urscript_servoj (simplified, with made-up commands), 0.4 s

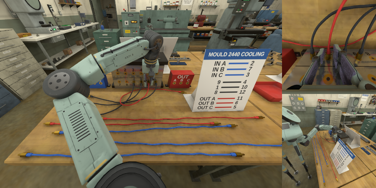R joints -31 110 73 99 -104 -98 -58, 704 -189 68, 17 -4 -98, 24 97 0, 26. Torso joints 538. Base. Head -14 41. Camera 237 -21 406, 73 -19 -66, -25 -97 0
servoj([-0.5418, 1.9186, 1.2766, 1.7240, -1.8143, -1.7028, -1.0105])
rq_move(200)
set_torso([0.538])
set_base([0.000, 0.000, 0.0000])
set_head([-0.2511, 0.7205])

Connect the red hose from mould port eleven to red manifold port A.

servoj([-0.5525, 1.9311, 1.2520, 1.7388, -1.8346, -1.7187, -1.0237])
set_base([0.000, 0.000, -0.0003])
set_head([-0.2519, 0.7181])
